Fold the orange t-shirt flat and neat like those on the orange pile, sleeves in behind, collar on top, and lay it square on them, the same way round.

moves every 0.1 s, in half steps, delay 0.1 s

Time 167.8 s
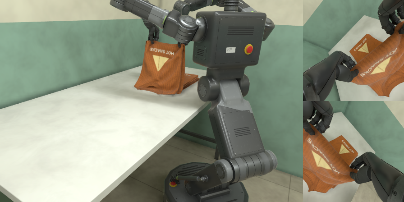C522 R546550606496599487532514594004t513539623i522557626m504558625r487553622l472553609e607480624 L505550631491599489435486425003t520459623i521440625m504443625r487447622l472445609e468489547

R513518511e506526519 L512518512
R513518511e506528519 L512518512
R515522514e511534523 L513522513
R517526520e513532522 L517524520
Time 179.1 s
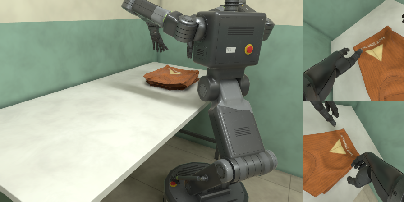C522 R566569628498597476510524597035t515522625i521572626m504572626r487572621l472574609e637494640 L514569654493599484460483410037t569410584i526362602m504354610r484369610l463392599e478493571

Lt492493496m500495495r499492492l499492493
R504500497t500499500i500501500m500501500r500501500l500501500 L502498496t496498500r500497496l499494494
R507504490l500502500 L500504487504504497500r500498498
R511512479500502500500 L497510474507508495500t498499500
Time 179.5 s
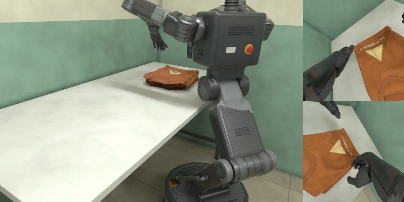C522 R566569628498597476510524597036t515521625i521572626m504572626r487573621l472574609e637494640 L514569653493599485460483410030t557397575i527357597m504347602r482356598l461379587e478493571

R512518470502504501500t500498500i500502500m500502500r500502500l500503500 L495516464511510492500t500500499
R514520467503506499500t500499500m500501500r500501500l500501500e485502499 L495520460513512491500
R515524465503506499500t500496500i500504500m500504500r500504500l500503500e483500498 L495524457516514490500
R516528463503506499500t500499500i500501500m500501500r500501500l500501500 L495528455516514490500
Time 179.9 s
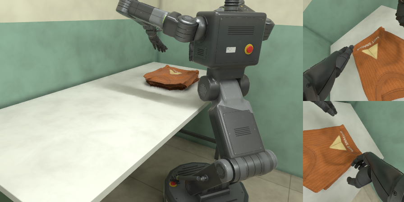C522 R569573622497597477513523596039t515520625i521574626m504574626r487574621l472577609e635495641 L514573646498600494452493413030t556396574i527357597m504346602r482355597l460377585e472497564

R518532464503506499500t500495500i500504500m500505500r500505500l501504500 L496534454517516488500
R518534464503508499500t500499500i500501500m500501500r500501500l501501500 L497532456517518488500
R516540463503508499500t500494500i500505500m500505500r500505500l500505500 L497538456518518487500
R512540466503508499500t500499500i500501500m500500499r500501500l500501500 L497540461521518486500
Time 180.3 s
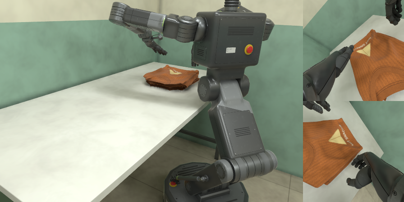C522 R572581615496598480518521596046t515517625i521577626m504578626r487578621l473580609e630497640 L513580638506600506442509419030t556397574i527357597m504347602r482355597l460377585e464507552

R510542471503508499500t500494500i500506500m500506500r500506500l500506500 L498544463521520486500
R509544473504508500500t500499500i500501500m500501500r500501500l500501500e468546502 L501544467520520487500e492544471
R504546478504510500500t500494500i500506500m500506500r500506500l500506500e473564505 L500546473520520487500e494568459
R500544482504512500500l500503500e477572502 L501544480521520488500e497584461
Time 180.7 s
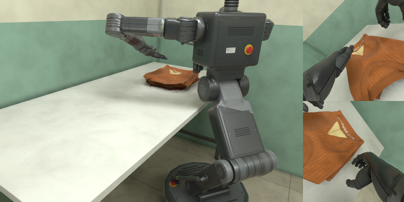C522 R573590609496598483524518595054t515513625i521581626m504581626r487582622l472584609e623505641 L513590631518597519433526431030t556397574i527357597m504347602r482355597l460377585e460519541

R497546487505518498500e469564496 L499550479521520486500
R495546487508522497500 L503546486520518487500
R496544489509526496500 L507542490513510493500e509556487
R497542492509524496500l500501500 L509540496505504498500e510548494
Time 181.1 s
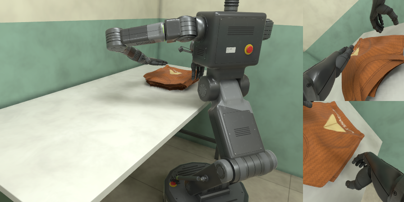C522 R572601606495599488540512591062t515509625i521585626m504585625r487586621l472587609e614520639 L513600628530591530428542445030t556397574i527357597m504347602r482355597l460377585e461537534

R499540493508522497500e478554487 L510538498e510540498
R499536493505520498500e499588488 L509536500
R498532495505518498500e512600488 L510530503
R502528496505516498500e514590485 L507526504
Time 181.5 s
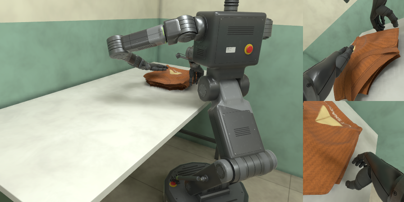C522 R572610605496600494553507584062t515508625i521585626m504585625r487586621l472589609e613536636 L515609628530591530427542445030t556397574i527357597m504347602r482355597l460377585e463544535

R503516499e510556489 L506514501
L503504499
R501498498500500500500
hold
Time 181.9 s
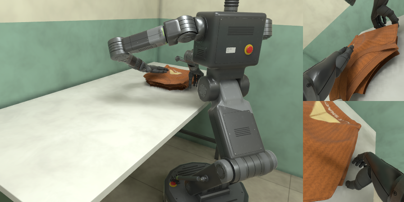C522 R572612605497600495556506582062t515508625i521585626m504585625r487586621l472588609e615544635 L515611628530591530428542445030t556397574i527357597m504347602r482355597l460377585e463546535

hold
hold
R504500500
L504498502
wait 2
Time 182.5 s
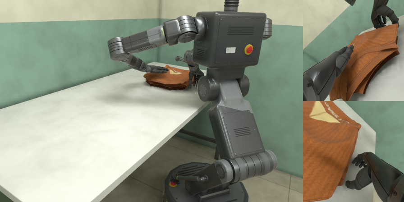C522 R572612605497600495557506582062t515508625i521585626m504585625r487586621l472588609e615543635 L515611628530591530428542445030t556397574i527357597m504347602r482355597l460377585e464546536

hold
R503498504 L503506499
R502498505 L503514499
R501498507 L503520499
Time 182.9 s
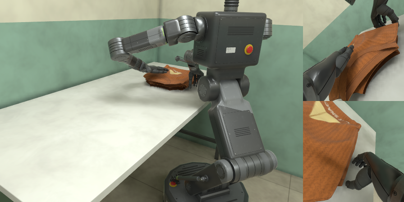C522 R572612605497600495557506582062t515508625i521585626m504585625r487586621l472588609e615543635 L515612628530591530427542445030t556397574i527357597m504347602r482355597l460377585e464546536

R500498509 L503522499e511526496
R500496509 L503522499e511526496
R501496507 L503518499e507516499
R497496505 L503508499
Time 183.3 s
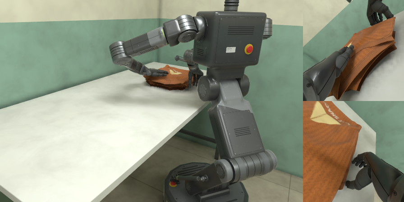C522 R571612607497600495557506582062t515508625i521585626m504585625r487586621l472588609e615542636 L515617628530591530427542445030t556397574i527357597m504347602r482355597l460377585e466550536

R493494505 L503502499
R491492504
R493492505
R492492507
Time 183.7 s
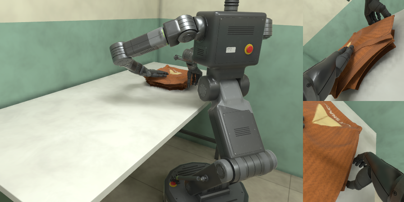C522 R569610609497600495557506582062t515508625i521585626m504585625r487586621l472588609e615541636 L515618628530591530428542445030t556397574i527357597m504346602r482355597l460377585e466551536

R492492507
R493492505
R493492505
R490492506
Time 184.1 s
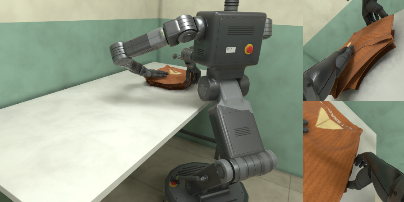C522 R567609610497600495557506582062t515508625i521585626m504585625r487586621l472588609e614540636 L515618628530591530428542445030t556397574i527357597m504346602r482355597l460377585e466551536

R493492505
R496494503
hold
hold
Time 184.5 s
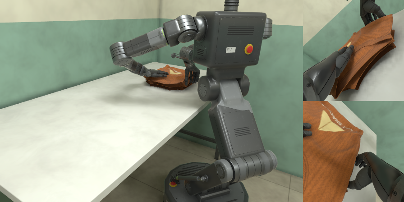C522 R566608611497600495557506582062t515508625i521585626m504585625r487586621l472588609e614540636 L515618628530591530428542445030t556397574i527357597m504346602r482355597l460377585e466551536

hold
hold
hold
hold
hold
Rt501499500
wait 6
R500498500 L503500499
R499498502t501500499 L503504499
R496496503 L502504501
L500504500
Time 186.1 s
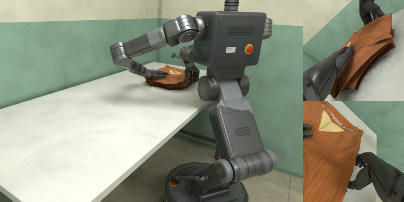C522 R566608611497600495557506582062t515508624i521585626m504585625r487586621l472588609e614540636 L515619628530591530428542445030t556397574i527357597m504346602r482355597l460377585e466552536

R505496498 L501502498
R513498491 L503502499500500500500
R520498487t500500501 L503500499
R523498485
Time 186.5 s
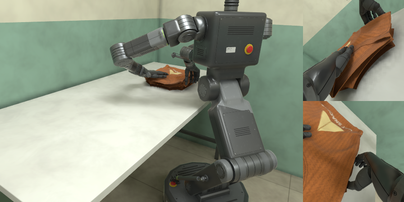C522 R567608610497600495557506582062t516508624i521585626m504585625r487586621l472588609e614540636 L515619628530590530428542446030t556397574i527356597m504346602r482355597l460377585e466552536

R522498487 Lm500501500
R519500489
R513500493
hold
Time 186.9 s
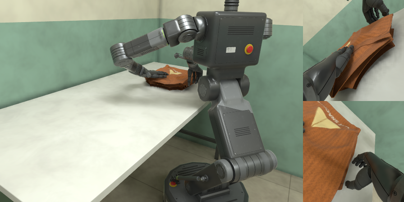C522 R571608608497600495557506582062t515508625i521585626m504585625r487586621l472588609e616541636 L515619628530590530428542446030t556397574i527356597m504347601r482355597l460377585e466552536

Li500501500
hold
Rt500502500i500499500m500497500r500497500
R500502496t500503500i500500499m500499500l500496500 Lm500501501
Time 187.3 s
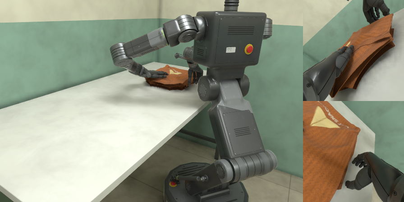C522 R571608608497600495557506582062t515508625i521585626m504585625r487586621l472588609e616541636 L515619628530590530428542445030t556397574i527357597m504347601r482355597l460377585e466552536

R497506492500502500500t500509500i500497500m500498500r500495500l500494500
R496508489t499504500i500497500m500496500r500496500l500498499
R496508489500502500500t499504500i500495500m500495500r500495500l500498499 Lm500500501
R497508487t500503500i500495500m500495500r500495500l500496500
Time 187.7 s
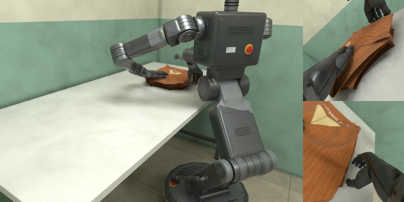C522 R570609606497600495557506582053t515514625i521582626m504582625r487581622l472584609e615542635 L515619628530590530428542445030t556397574i527357596m504347602r482355597l460377585e466552536

R497508487500502500500i500495500m500495500r500495500l500494500 Li500500501
R496508489t500504500i500495500m500495500r500495500l500494500
R496506491502502501500t500504500i500495500m500495500l500496500e493516492 Li500500501m500501501
R496504496t500501500i500499500m500499500e499520493
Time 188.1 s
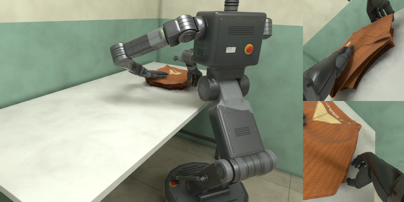C522 R569612604497600495558505581043t515517625i521576625m504575625r487575622l472577609e613544634 L515619628530590530428542445030t556397574i527356597m504346602r482355597l460377585e466552536

R496500500t500508498i500495499m500498499e503518495
R495498506t500502500i500499500m500499500e504514496
R493498505t500509498i500495499m500497499e502512496
R492500507t500498501i500501501m500501501
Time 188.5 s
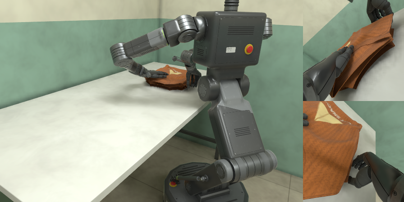C522 R567612604497600496559505581035t515522624i521573625m504573625r487574622l472576609e613548633 L515619628530590530428542446030t556397574i527356597m504347602r482355597l460377585e466552536

R489498508m500501500
R489498508m500501501
R492498507
R493498505e499506497 Li500501501
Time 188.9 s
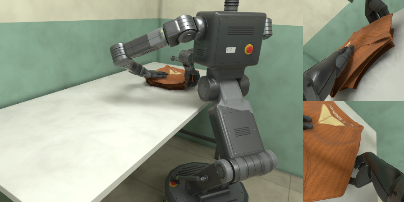C522 R565612606497600496559505581037t515521625i521573626m504573625r487574622l472576609e612548632 L515619628530590530428542446030t556397574i527356597m504347602r482355597l460377585e466552536

R496498504e500508496
Ri500500499
R499498502
hold
Li500501500
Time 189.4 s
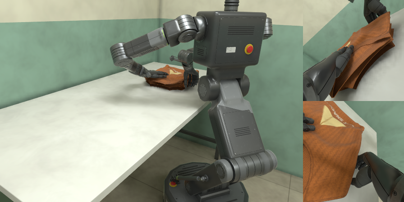C522 R564612607497600496559505581037t514521625i521572625m504573626r487574622l472576609e612549632 L515619628530590530428542446030t556397574i527357597m504347602r482355597l460377585e466552536

hold
Ri501501500
Rt501499499 Li501500500
hold
Ri500501501 L502496501
L503488499
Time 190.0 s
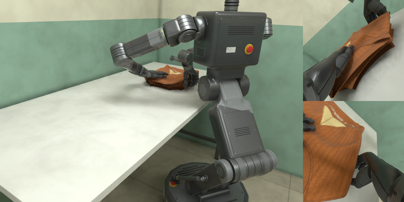C522 R564612607497600496559505581037t515521624i521573625m504573626r487574622l472576609e612549632 L515619628530590530428542445030t556397574i527357596m504347602r482355597l460377585e466552536

Rt501499501 L503478499
L504472497
L506470496i499499500
L506472496m500500499
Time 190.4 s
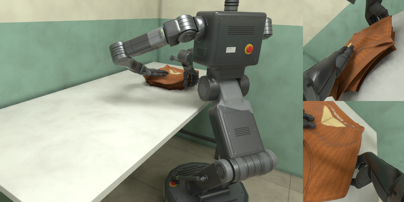C522 R564612607497600496559505581038t515520624i521573626m504573626r487574622l472576609e612549632 L515616628530590530428542445029t556397574i527357597m504347602r482355597l460377585e465550535

Rt502500500 L509476496500502500500
L518480491500506500500m500499499
L524480487502510501500
Rt501500500 L533482483502512501500
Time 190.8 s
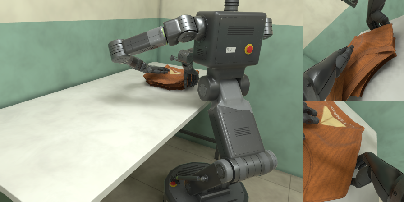C522 R564612607497600496559505581038t515520624i521573626m504573626r487574622l472576609e612549632 L517611627531590529427542447030t556397574i527356597m504347602r482355597l460377585e464548534

L539486479502512501500e495488502
L544488475502512501500
Ri501500499 L546490476502512501500
L546494476500512500500
